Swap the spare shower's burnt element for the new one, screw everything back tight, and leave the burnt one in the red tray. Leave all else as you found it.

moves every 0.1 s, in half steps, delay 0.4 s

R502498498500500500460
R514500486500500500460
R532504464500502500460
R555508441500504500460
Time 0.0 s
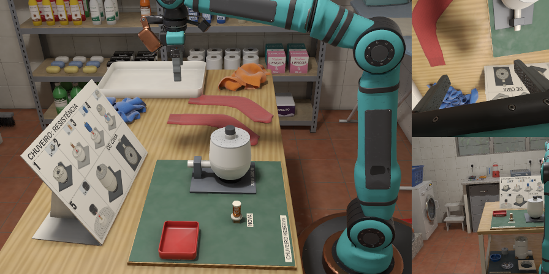C533 R474633549500600500501500400110

R571514422500504500475
R580520412500504500500
R583526408500504500500
R585528407500506502500
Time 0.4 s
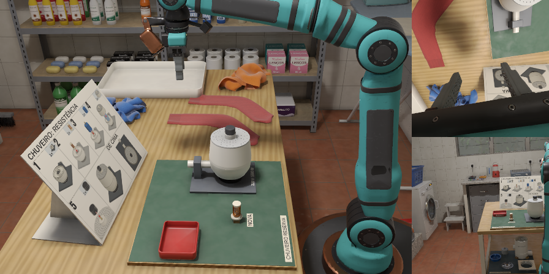C533 R476634546500600500501500400058

R585530409
R584532408498504500500
R583534409498504500500
R575532417498504500500
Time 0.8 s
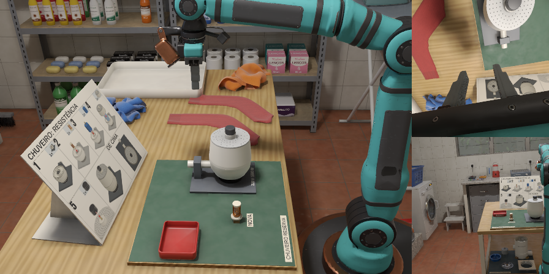C533 R488637532500600500498500400043

R567526427500506500500
R548518448
R528510470
hold
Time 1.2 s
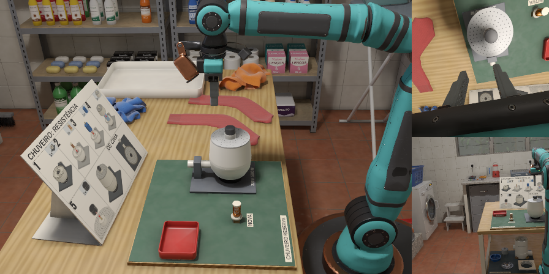C533 R502643517500600500496500400043

hold
hold
R502498500
hold
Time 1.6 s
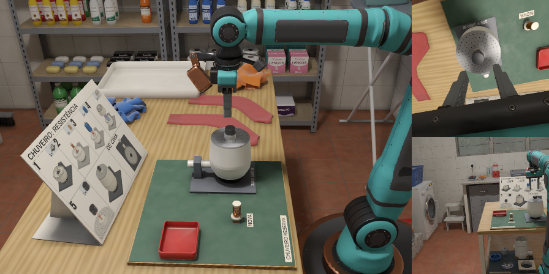C533 R509646509500600501493501400043

hold
R504496500
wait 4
E492490
E474466
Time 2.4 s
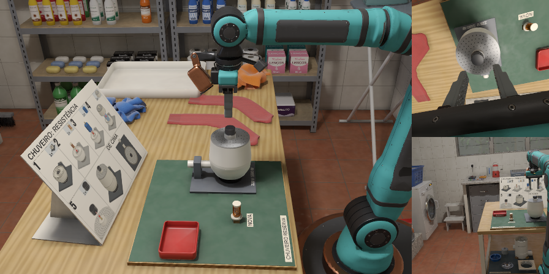C533 R509646509500600500493500400043

E453438
E439420
E442425
E461449
hold
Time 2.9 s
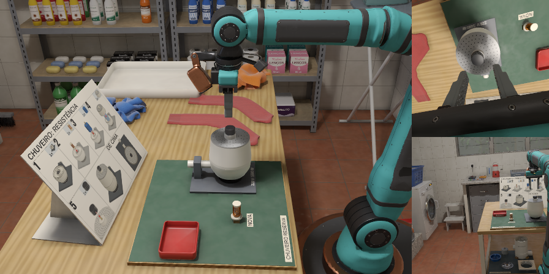C533 R509646509500600500493500400043

hold
hold
hold
hold
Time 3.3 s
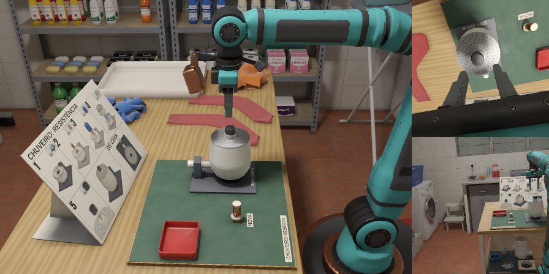C533 R509646509500600500493500400043

hold
R504506502500542500500
R506514504500584500500
R507524505500618500500
R507528504500630500500
R506534504500634500500
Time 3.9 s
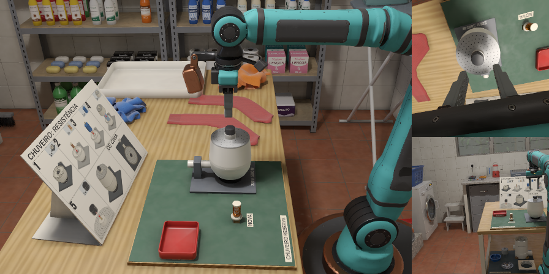C533 R509646509500600500493500400043

R505540504500636500500
R503542503500636500500
R503540502500634500500
R503538499500634500500
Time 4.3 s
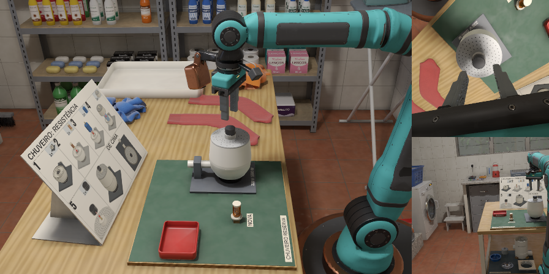C533 R510649510500600500444500417043

R502532498500634500500
R502528500500636500500
R502522500500628500500
R503514501500594500500
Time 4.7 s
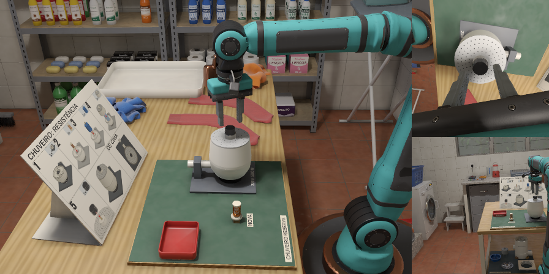C533 R510656510500600500402500478043

hold
hold
hold
hold
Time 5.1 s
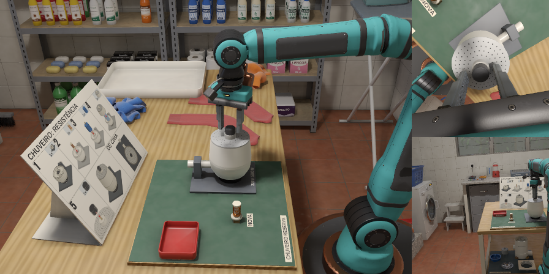C533 R510661510500600500414500550043

hold
R501498499500500500460
R501498499501500501460
R503498500501500501465
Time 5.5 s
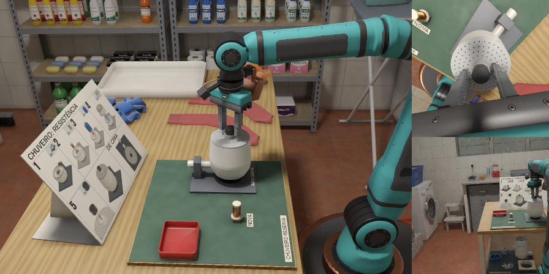C533 R510662510500600500427500568043

hold
R503498500500500500500
hold
hold
hold
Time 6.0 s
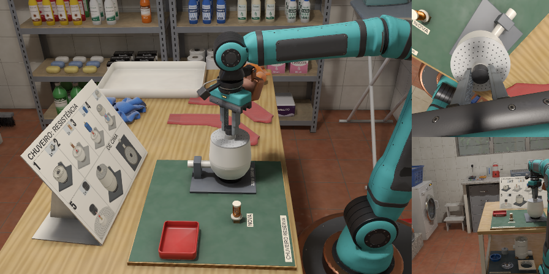C533 R510662510500600500427500569026

hold
R503498500500484500500
R503496500500462500500
R503496500500424500500
R503496500500388500500
R502496499500364500500
R502496499500354500500
R502496500500350500500
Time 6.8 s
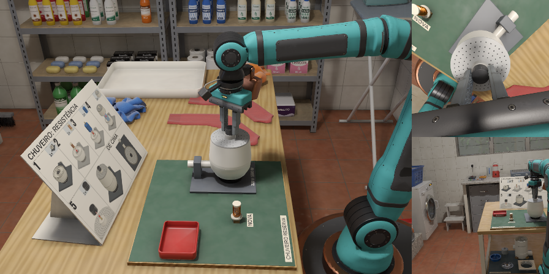C533 R510662510500600500420500560026

R502496500500350502500
R502496498500350500500
R503496499500350500500
R503498499500350500500
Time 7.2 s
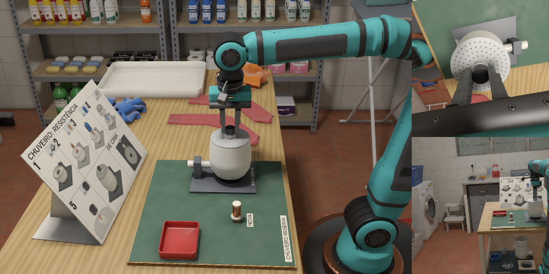C533 R510662510500600500400500492026

R503498500500350500500
R502498499500350500500
R502498499500350500500
R502498500500350502500
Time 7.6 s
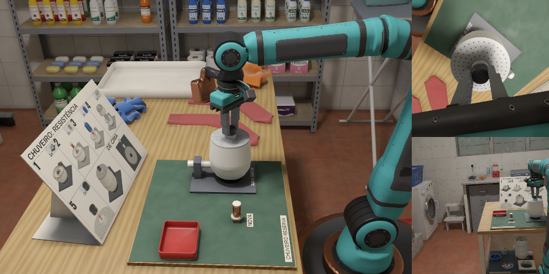C533 R510662510500600500439500421026

R502498498500350502500
R502498499500350500500
R501498498500350500500
R501498498500350500500
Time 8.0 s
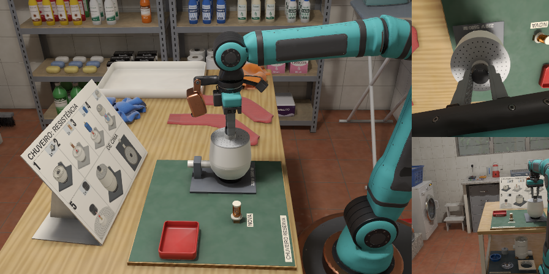C533 R510662510500600500518500402026

R502498499500350500500
R502498499500350500500
R501498498500350500500
R502498498500350500500
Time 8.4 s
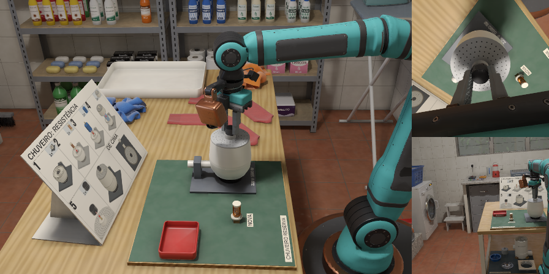C533 R510662511500600500585500448026

R502498498500350500500
R503498499500348500500
R503498499500356500500
R503498497499396501500
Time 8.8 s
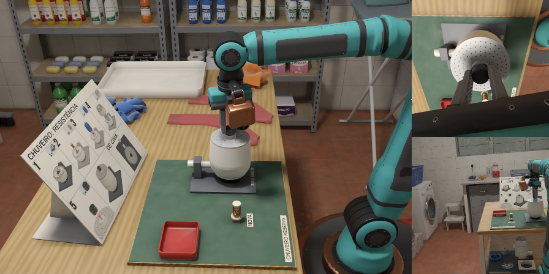C533 R510662511500600500596500528026

R503498498498442501500
hold
hold
hold
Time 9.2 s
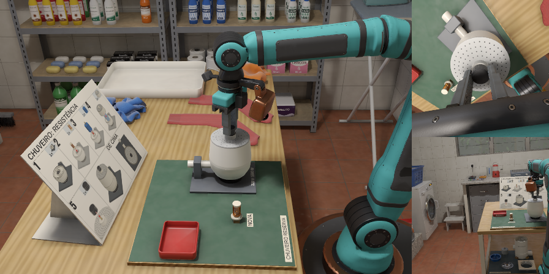C533 R510662511500600501545499589026

hold
R502498499500500500500
hold
hold
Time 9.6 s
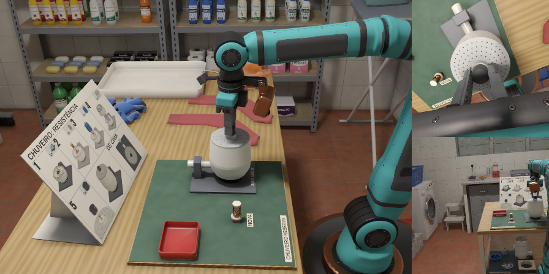C533 R510662510500600500529500596026

hold
R502498499500500500510
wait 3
R502498499500508500500
R504498499498522501500
R504498499498548501500
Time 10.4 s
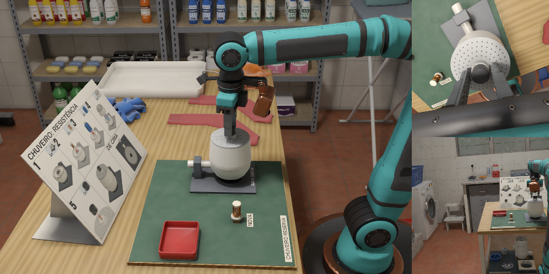C533 R510662510500600501529499596036

R504498499498586501500
R502498499500620500500
R502498499500640500500
R503498500500648500500
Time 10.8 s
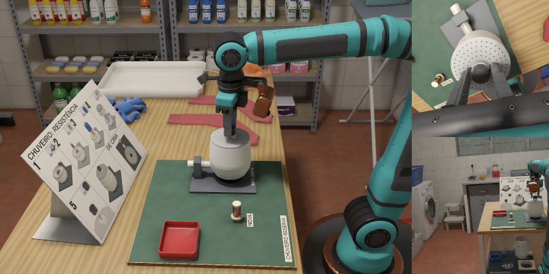C533 R510662510500600500535500594036

R503498500500650500500
R502498501500650500500
R502498501499650502500
R502498500500650502500
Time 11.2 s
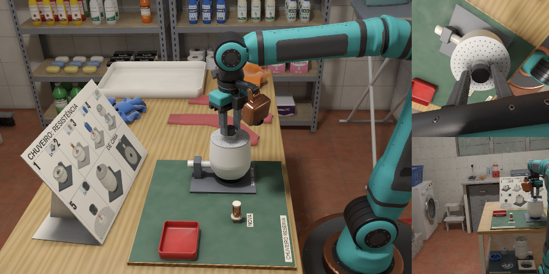C533 R510662510500600500584500555036

R502498500500650502500
R502498499498650501500
R502498499498650501500
R503498500500650500500
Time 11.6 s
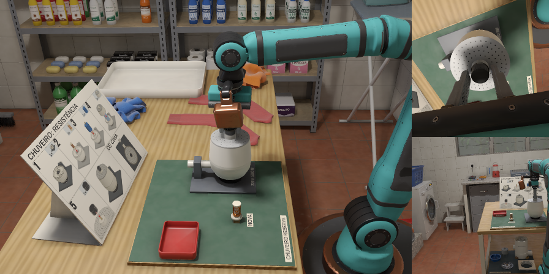C533 R510662510500600500597500474036

R503496499500650500500
R502498501500650500500
R502498500500650500500
R502498500500650500500
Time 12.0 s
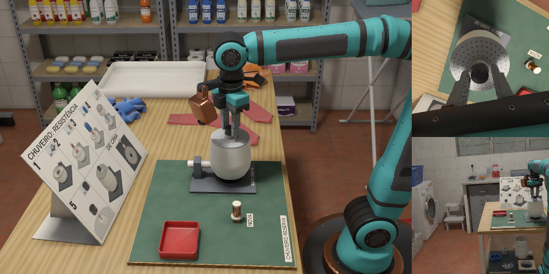C533 R510662510500600500546500411036

R502498499500650500500
R502498499500650500500
R503498500500650500500
R502498501500650500500
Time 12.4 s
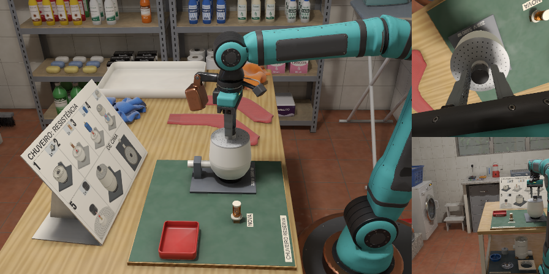C533 R510662510500600500464500407036

R502498501501650498500
R502498501501650498500
R502498500500650500500
R502498500500632500500
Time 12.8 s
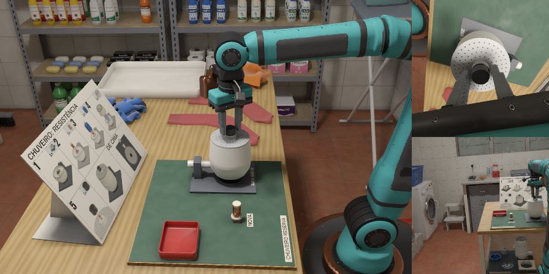C533 R510662510500600499407500464036

R502498499500590500500
hold
hold
R503498500500504500463
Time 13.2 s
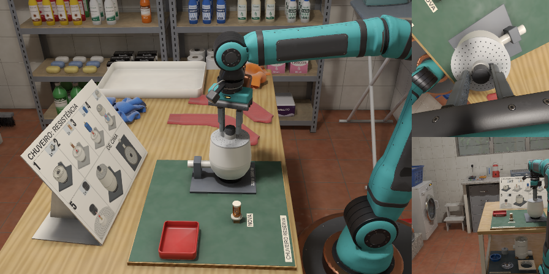C533 R510662510500600500411500545036

R503498500500500500500
hold
hold
R504498499500492500500
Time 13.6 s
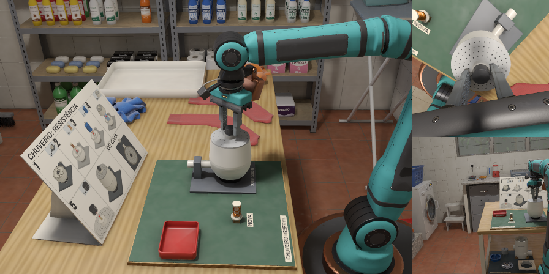C533 R510662510500600500427500569036

R504496499500478500500
R504496499500452500500
R504496499500414500500
R503496498500380500500
R503496498500360500500
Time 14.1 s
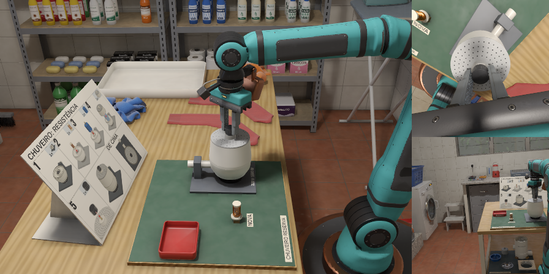C533 R510662510500600500427500568027

R504496499500352500500
R502496500500350500500
R502496500500348500500
R502496499500348500500
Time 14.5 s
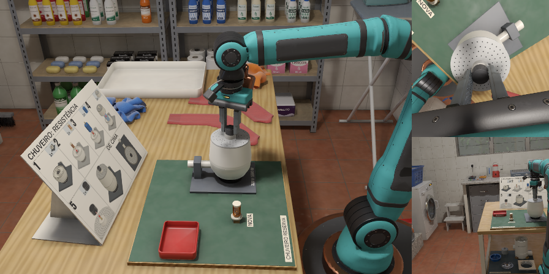C533 R510662510500600500407500536027

R503496499500348500500
R503496500502350501500
R502496499501350502500
R502496499500350500500
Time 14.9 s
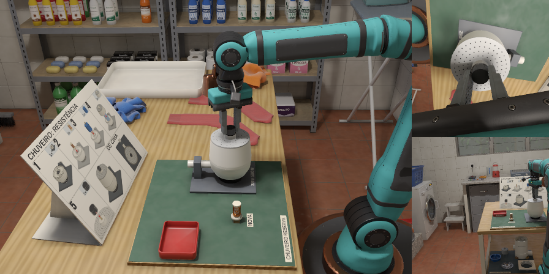C533 R510662510500600500410500456027

R502496499500350500500
R502496498500350500500
R502498498500350500500
R503498499500350500500
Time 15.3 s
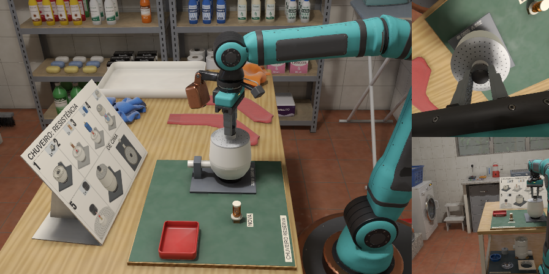C533 R510662510500600500473500404027

R503498499500350500500
R501498499500350500500
R503498498500350500500
R503498497500350500500
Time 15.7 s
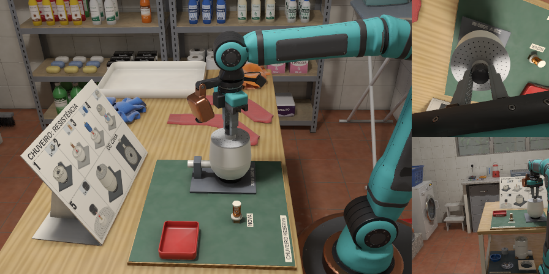C533 R510662510500600500553500415027

R502498498500350500500
R502498498500350500500
R502498499500348500500
R504498497500348500500
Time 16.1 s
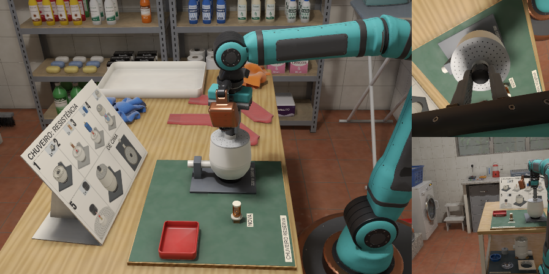C533 R510662511500600500598500482027

R504498498500366500500
R503498497500410500500
hold
hold
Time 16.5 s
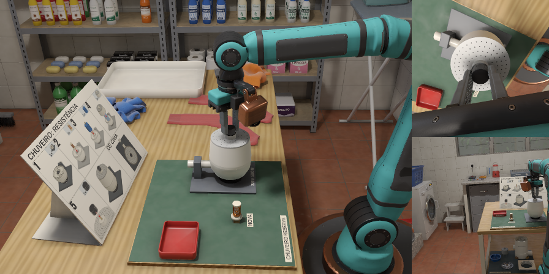C533 R510662511500600500579500561027

hold
hold
R502498499500500500500
hold
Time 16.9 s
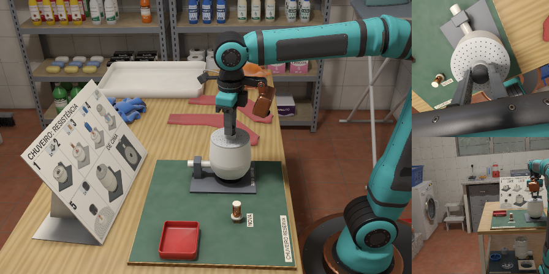C533 R510662510500600501531500595027

hold
hold
R502498499500500500500
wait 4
R502498499500500500510
hold
hold
hold
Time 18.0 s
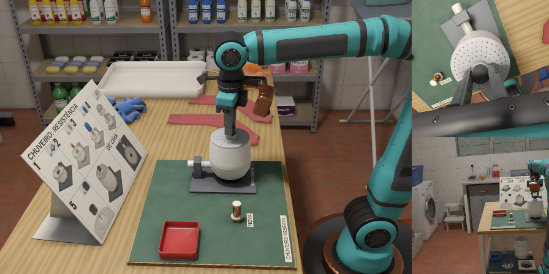C533 R510662510500600500529500596027

R502498499500508500500
R504498499498524501500
R504498499498552501500
R504498499498590501500
R502498499500622500500
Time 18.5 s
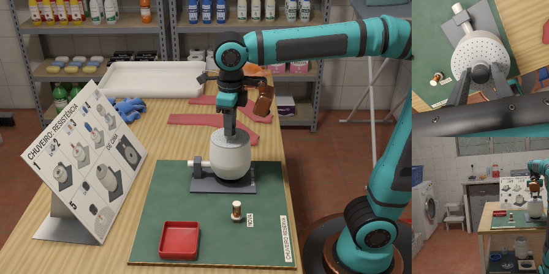C533 R510662510500600500529500596037

R502498499500640500500
R501498502500648500500
R502498501500650500500
R502498501500650500500
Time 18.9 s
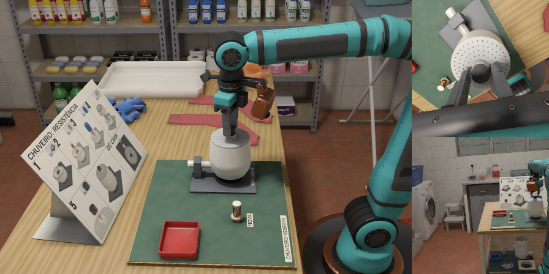C533 R510662510500600500551500586037

R502498500500650500500
R502498500500650502500
R504496499500650502500
R504498499501650502500
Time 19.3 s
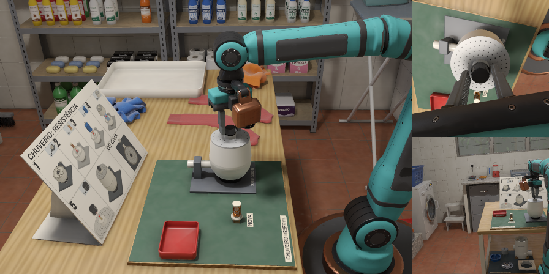C533 R510662510500600500597500524037

R503498501500650500500
R503498500499650501500
R502498501499650502500
R503498499499650502500
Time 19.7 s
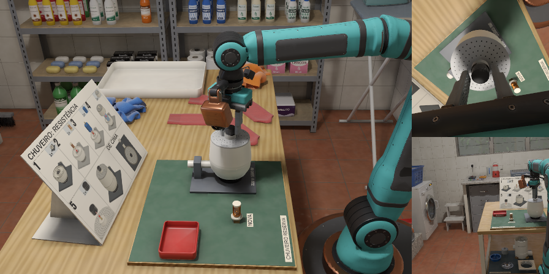C533 R510662510500600500583500444037

R502498500500650500500
R502498500500650500500
R502498499500650500500
R502498499500650500500
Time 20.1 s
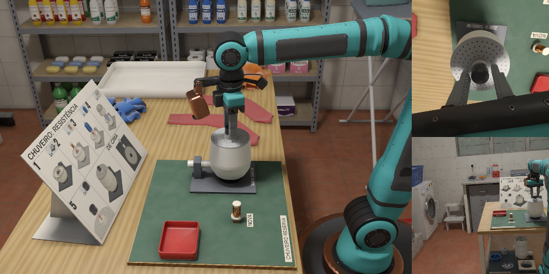C533 R510662510500600500514500401037

R502498499500650500500
R500498500500650500500
R502498501500650500500
R502498500500650500500
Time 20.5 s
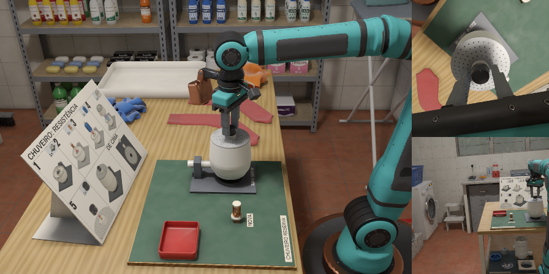C533 R510662510500600500436500423037

R502498500500650498500
R502498500500628498500
R502498499500586500500
R502498499500542500500
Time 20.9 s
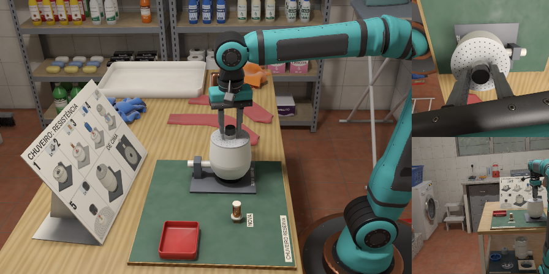C533 R510662510499600500400499496037

hold
R503498500500502500463
hold
R503498500
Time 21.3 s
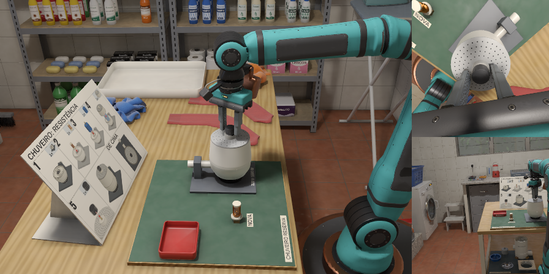C533 R510662510500600500423500564037

hold
R503498500500492500500
R503496500500478500500
R503496500500448500500
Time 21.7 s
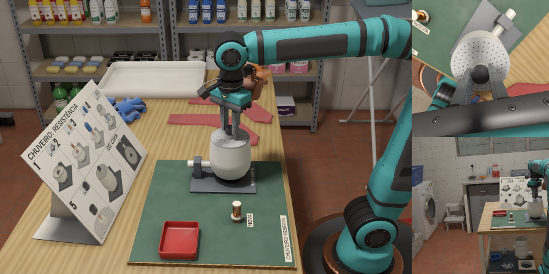C533 R510662510500600500427500569027

R503496500500410500500
R503496500500378500500
R504496500500360500500
R504496499500352500500
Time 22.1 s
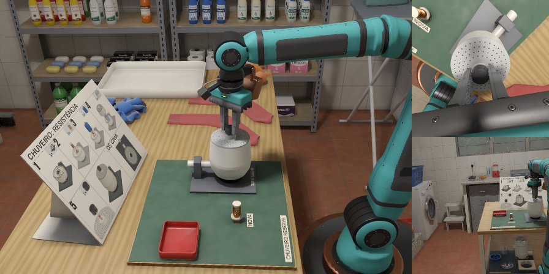C533 R510662510500600500423500564027

R502496500500350500500
R502496500500350500500
R502496501500350500500
R503496499500350500500
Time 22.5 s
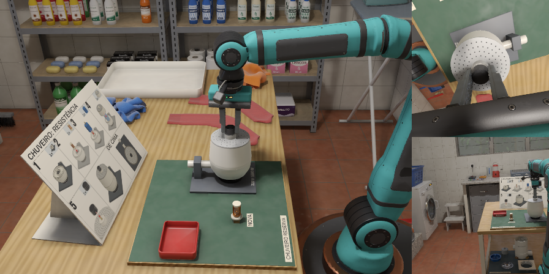C533 R510662510500600500400500504027

R503496500500350500500
R502496499500350500500
R502496499500350500500
R502496499500350500500
